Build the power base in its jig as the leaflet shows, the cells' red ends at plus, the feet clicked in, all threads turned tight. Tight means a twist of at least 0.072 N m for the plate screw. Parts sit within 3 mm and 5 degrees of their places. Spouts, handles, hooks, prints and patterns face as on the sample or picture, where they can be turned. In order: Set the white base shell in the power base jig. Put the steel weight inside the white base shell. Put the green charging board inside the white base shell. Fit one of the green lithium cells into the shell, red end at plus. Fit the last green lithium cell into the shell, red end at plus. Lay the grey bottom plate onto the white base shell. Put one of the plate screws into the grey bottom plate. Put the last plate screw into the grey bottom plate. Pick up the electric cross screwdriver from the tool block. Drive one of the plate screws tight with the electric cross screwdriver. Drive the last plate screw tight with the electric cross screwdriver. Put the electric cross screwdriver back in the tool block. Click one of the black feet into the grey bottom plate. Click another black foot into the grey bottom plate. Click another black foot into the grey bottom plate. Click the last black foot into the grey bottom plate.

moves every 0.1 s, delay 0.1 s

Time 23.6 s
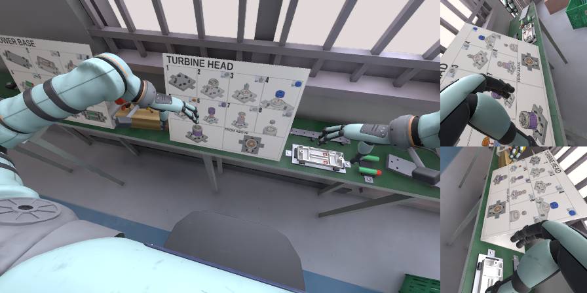C561 R568594299500600499427500569072t513497605i520581605m505581605e625557226 L463594322500600500404500471081t513510603i520411604m505411605e372560285 E514552

B495569500
B496567501
B496564501
B496560500
B496556500
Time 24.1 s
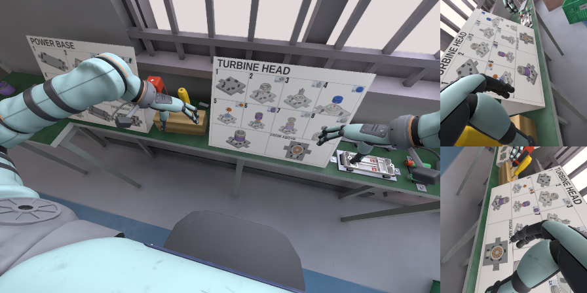C561 R569594299500600499427500569072t513497605i520581605m505581605e627557226 L463594322501600500404501471081t513510603i520411604m505411605e373560284 E514552

B496551501
B497545501
B498539500
B498533500
B498526500
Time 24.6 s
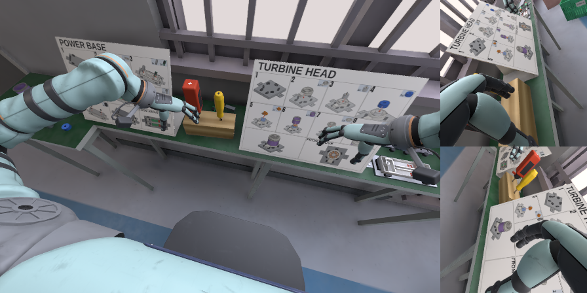C561 R569594299500600499427500569072t513497605i520581605m505581605e628557226 L463594322501600500404501471081t513510603i520411604m505410605e375560284 E514552

B498519500
B499511500
hold
hold
hold
